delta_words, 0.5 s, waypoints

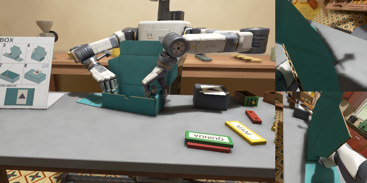R -100 258 754, 26 96 -1, 66 -19 -72, 0, tips 12 41 123, 17 51 125, 6 45 63, -10 43 56, -22 42 50. L 78 252 679, 22 97 -8, 90 -23 -36, 22, tips 15 -20 125, 15 -67 125, 6 -47 72, -10 -41 60, -21 -40 55. Base. Camera 287, 0 31 95, 100 -1 0

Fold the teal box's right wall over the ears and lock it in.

R right 1 down 6 away 1 tipaway 1 tipright 1 open 1t515527486i505476488m500500500r500500500l500500500 L left 2 down 6 tipnear 2 tipright 4 close 22t504460485i506534484m500503499r500501501l501501500 B500500500
